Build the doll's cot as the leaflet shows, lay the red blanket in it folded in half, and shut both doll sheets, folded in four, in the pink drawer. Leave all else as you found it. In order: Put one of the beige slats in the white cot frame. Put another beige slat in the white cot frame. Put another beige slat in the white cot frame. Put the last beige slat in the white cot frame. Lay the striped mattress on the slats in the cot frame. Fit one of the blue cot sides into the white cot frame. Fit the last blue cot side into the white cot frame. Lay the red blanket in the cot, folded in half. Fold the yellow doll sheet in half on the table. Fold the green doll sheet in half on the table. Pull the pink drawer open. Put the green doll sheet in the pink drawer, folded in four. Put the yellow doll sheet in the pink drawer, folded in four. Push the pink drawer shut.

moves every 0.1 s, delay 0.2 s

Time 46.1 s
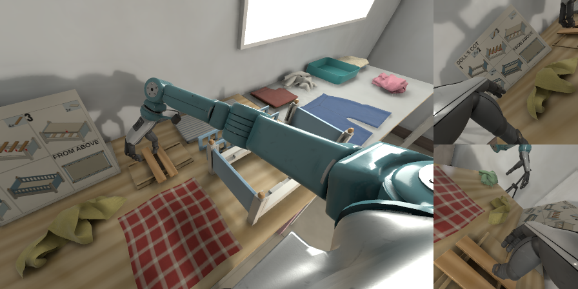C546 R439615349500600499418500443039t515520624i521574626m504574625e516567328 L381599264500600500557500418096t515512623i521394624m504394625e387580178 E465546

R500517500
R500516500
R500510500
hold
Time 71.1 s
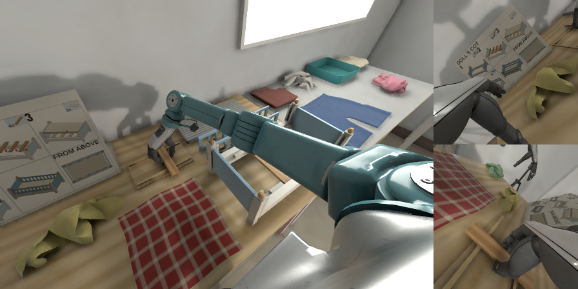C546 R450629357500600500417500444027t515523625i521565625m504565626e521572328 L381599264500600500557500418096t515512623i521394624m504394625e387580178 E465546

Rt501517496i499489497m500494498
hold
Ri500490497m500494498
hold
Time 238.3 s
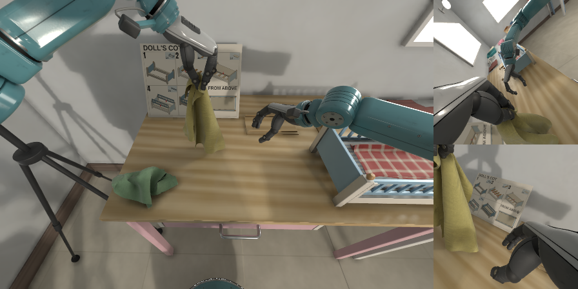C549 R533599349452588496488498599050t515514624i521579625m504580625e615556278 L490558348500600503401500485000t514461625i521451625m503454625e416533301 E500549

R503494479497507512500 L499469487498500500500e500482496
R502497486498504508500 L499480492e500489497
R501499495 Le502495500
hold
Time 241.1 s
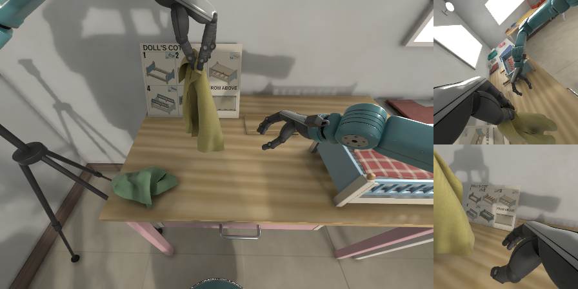C549 R534595338436576500500500600050t515514624i521579625m504580625e622557267 L490542341500600500401500484000t514461625i521451625m503454625e416524300 E500549

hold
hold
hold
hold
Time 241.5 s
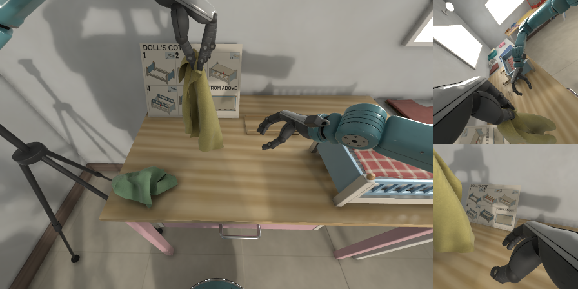C549 R534595338436576500500500600050t515514624i521579625m504580625e622557267 L490542341500600500401500484000t514461625i521451625m503454625e416524300 E500549

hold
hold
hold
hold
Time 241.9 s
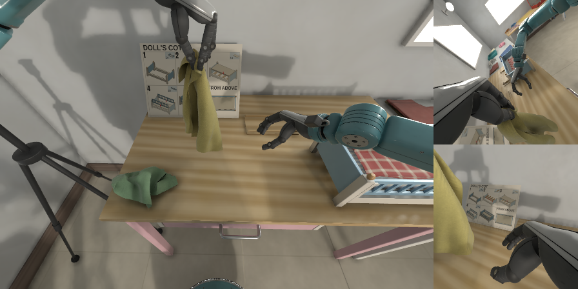C549 R534595338436576500500500600050t515514624i521579625m504580625e622557267 L490542341500600500401500484000t514461625i521451625m503454625e416524300 E500549

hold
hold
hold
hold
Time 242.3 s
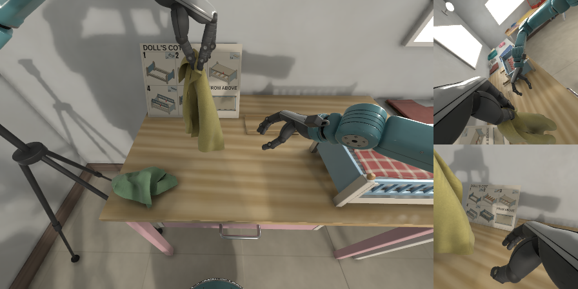C549 R534595338436576500500500600050t515514624i521579625m504580625e622557267 L490542341500600500401500484000t514461625i521451625m503454625e416524300 E500549

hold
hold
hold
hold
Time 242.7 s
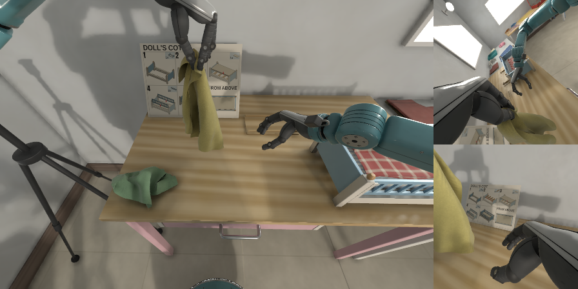C549 R534595338436576500500500600050t515514624i521579625m504580625e622557267 L490542341500600500401500484000t514461625i521451625m503454625e416524300 E500549

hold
L500500500500485500500
L500500500500469500500
L500499500500463499500
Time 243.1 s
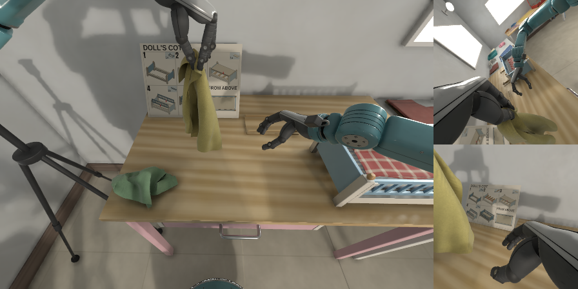C549 R534595338436576500500500600050t515514624i521579625m504580625e622557267 L490542341499600500402500481000t514461625i521451625m503454625e416524300 E500549

L500500500500463499500e491484491
L500500500500463500500
L500499500500463500500
L501499500500463500500
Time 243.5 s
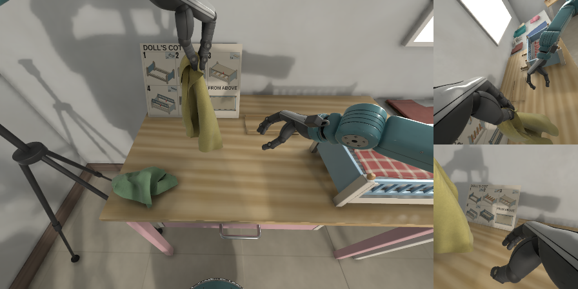C549 R534595338435576500500500600050t515514624i521579625m504580625e622557267 L490542341500600500420500440000t513460625i521451625m503453626e410520297 E500549

L501500500500463500500e515479497
L500500500500463500500
L500500500500463500500
L500500500500463500500
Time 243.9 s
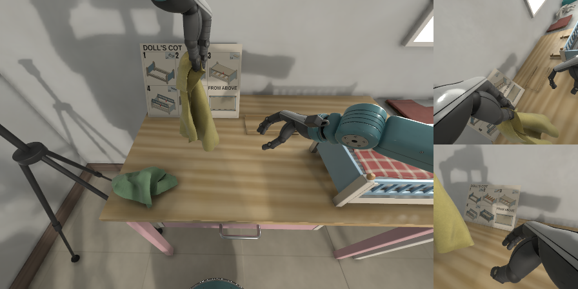C549 R534595338435576500500500600050t515514624i521579625m504580625e622557267 L490542341500600500469500405000t514460625i521451625m503453626e414512295 E500549

L500501500500462500500e531484499
L500500500500463500500
L499499500500463501500
L501500499499463500500e537490498
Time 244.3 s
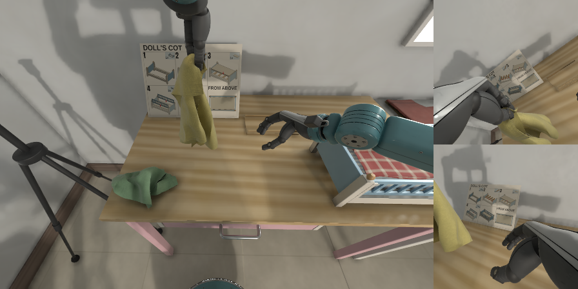C549 R534595338436576500500500600050t515514624i521579625m504580625e622557267 L490542341500600500523500403000t513460624i521451625m503453626e424505294 E500549

L500501499500463500500
L499499500500463500500
L500500500500465500500
L501500500500478500500e523501498
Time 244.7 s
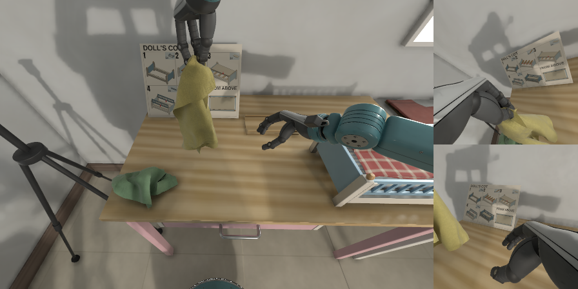C549 R534595338435576500500500600050t515514624i521579625m504580625e622557268 L490542341500600500570500429000t513459624i521451625m503452626e439501294 E500549

Lt506465481
hold
hold
hold
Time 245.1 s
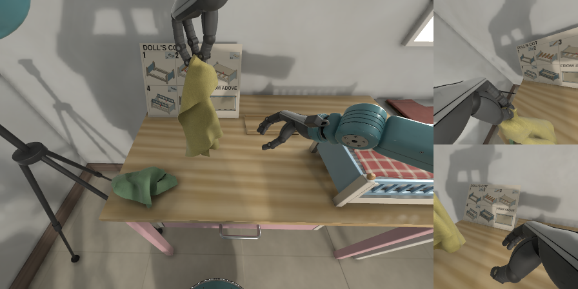C549 R534595338436576500500500600050t515514624i521579625m504580625e622557267 L490542341500600500586500450000t514459624i521450625m503452626e448502293 E500549

hold
hold
hold
hold
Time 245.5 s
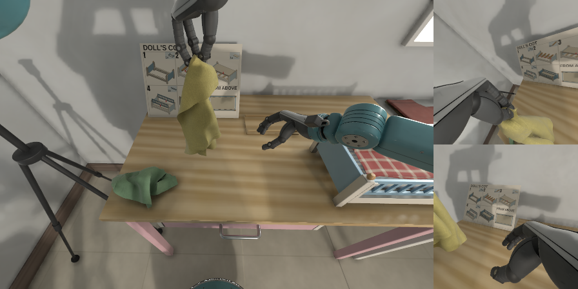C549 R534595338436576500500500600050t515514624i521579625m504580625e622557267 L490542341500600500586500449000t514459624i521450625m503452626e448502293 E500549

hold
hold
hold
hold
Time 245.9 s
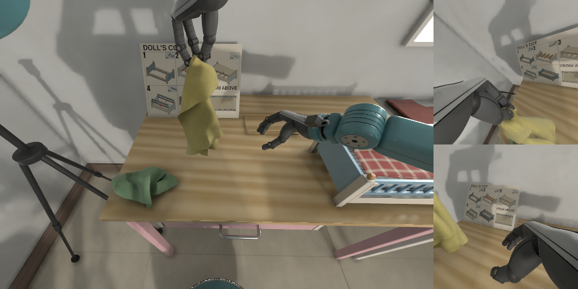C549 R534595338436576500500500600050t515514624i521579625m504580625e622557267 L490542341500600500586500449000t514459624i521450625m503452626e448502293 E500549

hold
hold
hold
L500500500500500499500
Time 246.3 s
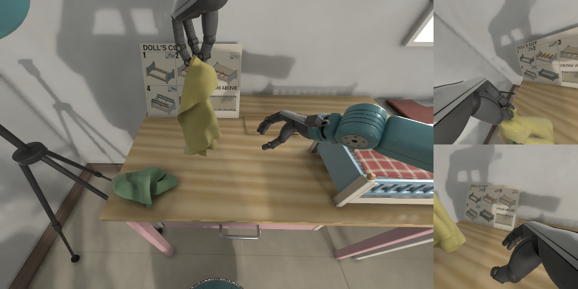C549 R534595338436576500500500600050t515514624i521579625m504580625e622557267 L490542341500600500586500449000t514459624i521450625m503452626e448502293 E500549

L499500500503504495500e485494498
L497499500506508489500e470489496
L495498499508509486500
L496498498508509486500
L497498499508510486500
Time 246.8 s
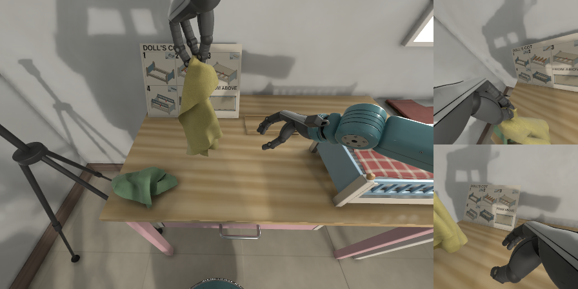C549 R534595338435576500500500600050t515514624i521579625m504580625e622557267 L490542341508600504583496444000t513459624i521451625m503452627e442500293 E500549

L497498499508510486500
L496499499508510486500m503514491
L496499499507510486500
L497499500507510486500
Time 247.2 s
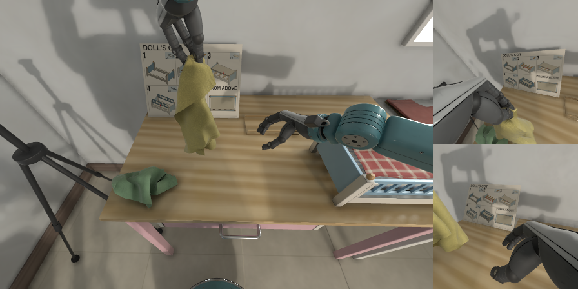C549 R534595338435576500500500600050t515514624i521579625m504580625e622557267 L489541341529595513572487432000t513458624i521451625m503452627e426500292 E500549

L497499500508510486500
L497499500508510486500
L496500500508510486500
L497500500508510486500
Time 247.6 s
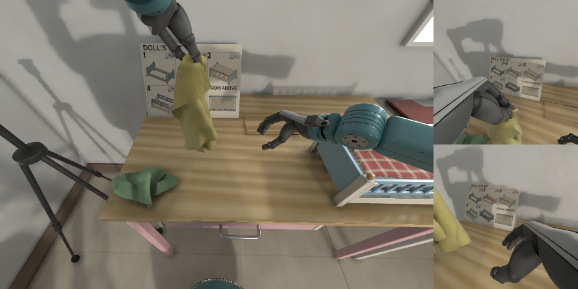C549 R534595338435576500500500600050t515514624i521579625m504580625e622557267 L489540341552583518556482419000t513458624i521451625m503451627e411506290 E500549

L497500500508510486500
L497499500508510486500
L497500500508510485500
L497500500508510485500
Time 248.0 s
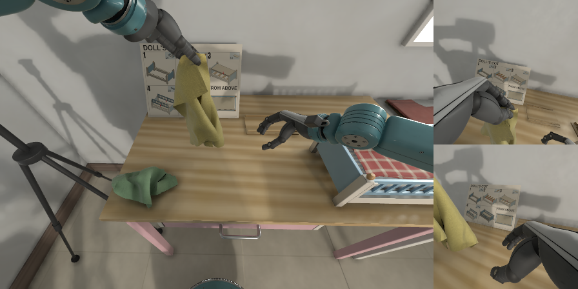C549 R534595338435576500500500600050t515514624i521579625m504580625e622557267 L488540341568571518542482411000t513458624i521451625m503451627e398514287 E500549

L497500501508510486500
L497500501508510486500
L497500501508510486500
L498501501508510486500
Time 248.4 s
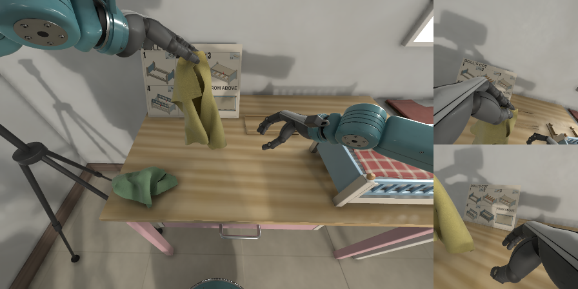C549 R534595338435576500500500600050t515514624i521579625m504580625e622557267 L488539341585550513523487404000t512458624i521451625m503450628e388525283 E500549

L498501501508510486500
L498500501508510486500
L498500501507509486500
L498500501505505491500
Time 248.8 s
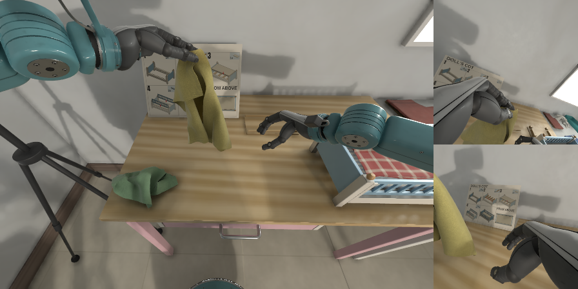C549 R534595338436576500500500600050t515514624i521579625m504580625e622557267 L487538341595531504506495400000t512458624i521451625m503450628e382535279 E500549

hold
L500500500500501499500
hold
hold
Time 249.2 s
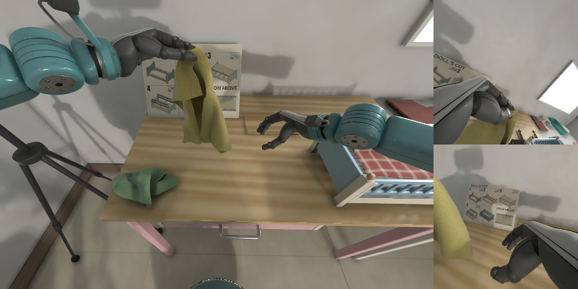C549 R534595338436576500500500600050t515514624i521579625m504580625e622557267 L487538341598521500499500400000t512457624i521451625m503450628e380540278 E500549

hold
hold
hold
hold
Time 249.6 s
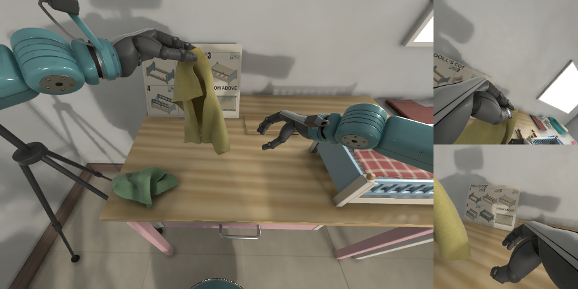C549 R534595338436576500500500600050t515514624i521579625m504580625e622557267 L487538341598521499499500400000t512457624i521451625m503450628e380539278 E500549

hold
hold
hold
hold
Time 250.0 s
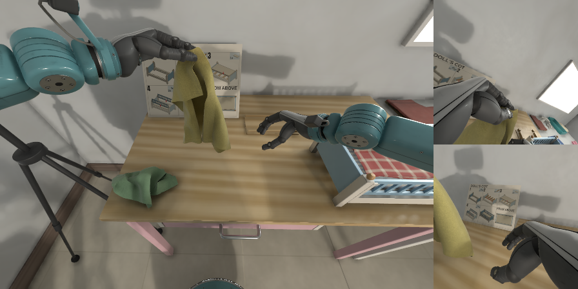C549 R534595338436576500500500600050t515514624i521579625m504580625e622557267 L487538341598521499499500400000t512457624i521451625m503450628e380539278 E500549

hold
hold
hold
hold
hold
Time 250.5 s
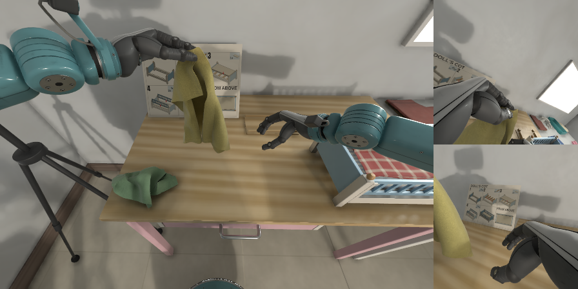C549 R534595338436576500500500600050t515514624i521579625m504580625e622557267 L487538341598521499499500400000t512457624i521451625m503450628e380539278 E500549

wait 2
R500499500 L500499500
R500495500e499500498 L500494499e501501500
R500487499e497499496 L500487499501500500500e502502499
R500480499e496495494 L500480498e504500499
R500475499501500500500e495491495 L500475499e506497499
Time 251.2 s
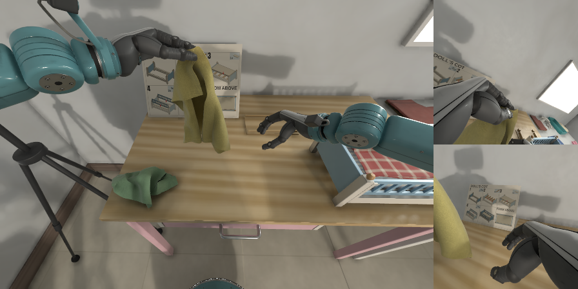C549 R534595338436576500500500600050t515514624i521579625m504580625e622557267 L487537341598521499499500400000t512457624i521451625m503450628e380540278 E500549

R500472500e495489495 L500472500e507494500
R500475500e495488496 L500475500e506492499
R500479500e495488497 L500479500e505490498
R500481500e495488497 L500481500e505490498
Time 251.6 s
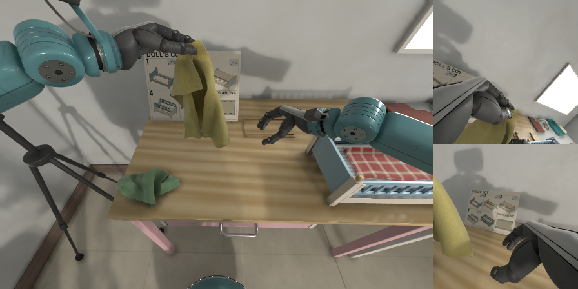C549 R534592342436576501500499600050t515514624i521579625m504580625e620563269 L487535344598521499499501400000t512457624i521451625m503450628e382547281 E500549

R500481500e495488497 L500481500e506490498
R500481500e495487497 L500481500e506490498
R500482500e495487497 L500482501e506491498
R500481501e494489497 L500481501e507492499
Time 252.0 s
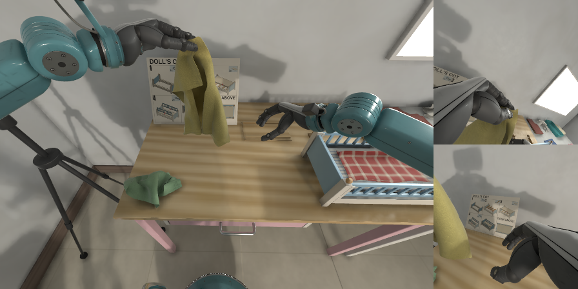C549 R534592345436576501500499600050t515514624i521579625m504580625e618566270 L487535347598521499499501400000t512457624i521451625m503450628e384552283 E500549

R500481501499500500500e493490497 L500481501e508494499
R500485500e493491496 L501485501e509496498
R500493500e493498496 L500493501e508502499
Re495503498 L500499501e506506500
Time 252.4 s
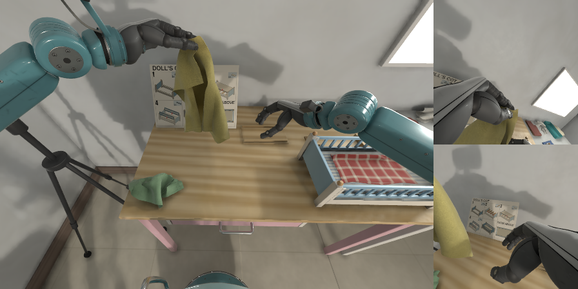C549 R534593348435576501500500600050t515514624i521579625m504580625e616570272 L487536351598521499499501400000t512457624i521451625m503450628e387557286 E500549

Le503505501
hold
L500498499500500500500
hold
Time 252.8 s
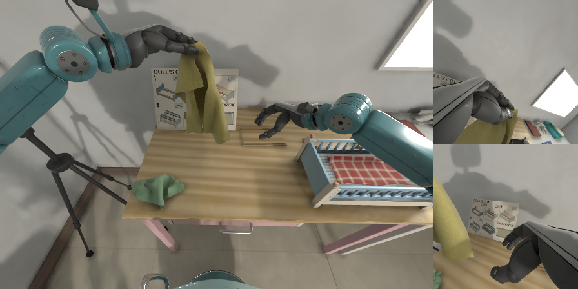C549 R534596349435576500500500600050t515514624i521579625m504580625e614574272 L487539352598521499499500400000t512457624i521451625m503450628e389562286 E500549

hold
hold
hold
hold
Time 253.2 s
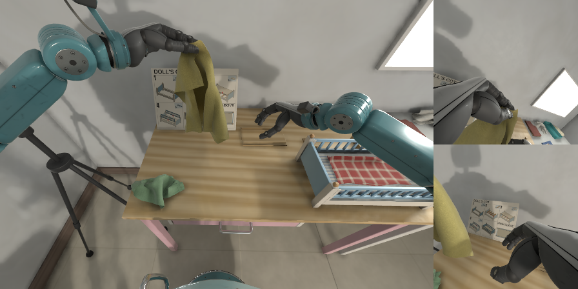C549 R534595349435576500500500600050t515514624i521579625m504580625e614574272 L487538352598521499499500400000t512457624i521451625m503450628e389562287 E500549

hold
R497507499502504506500t500505500i500496500m500496500
R493514497503508512500
R492517495504510515500i500495500m500496500
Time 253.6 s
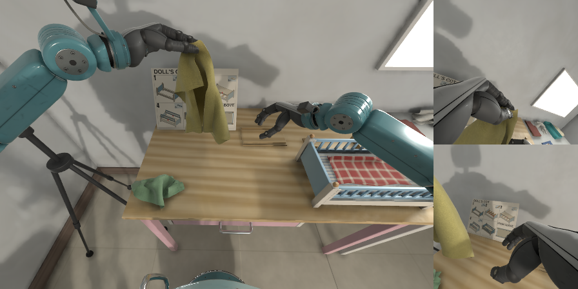C549 R534595349435576500500500600050t515514624i521579625m504580625e614574272 L487538352598521499499500400000t512457624i521451625m503450628e389562287 E500549

R492516495504510515500t500504500i500496500m500496500
R491516495504510515500t500502500i500499500m500499500
R490516495504510515500t501511498i500494499m500497499
R491517495504510515500t500499500i500501500m500501500
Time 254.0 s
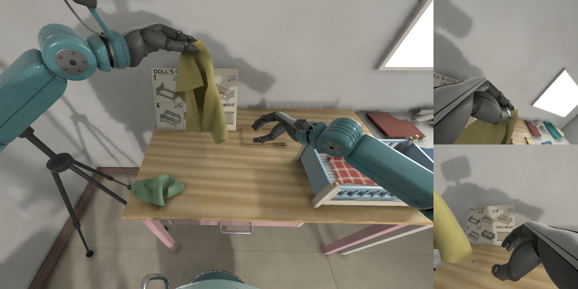C549 R531600349425565511512496599041t515519624i521574625m504576625e614583264 L487538352598521499499500400000t512457624i521451625m503450628e389562287 E500549

R491517496504510515500t500509499i500494500m500497500
R491517496504510515500t499496501i500502501m500500501
R491517496504510515500t500505500i500497500m500499500
R491517495504510515500t500495501i500503501m500500501
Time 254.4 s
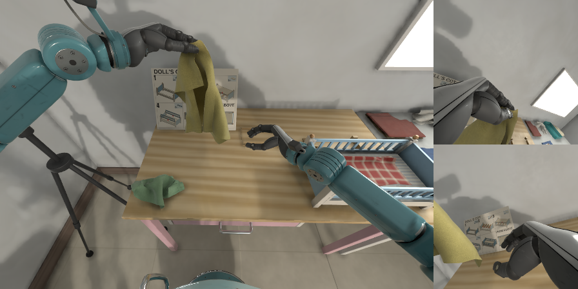C549 R527607347414543528529495596034t516524624i521571625m504574625e605598253 L487538352598521499499500400000t512457624i521451625m503450628e389562287 E500549

R490517495504510515500i500502500
R490517496504510515500
R491517496504509513500
R494511497502506508500
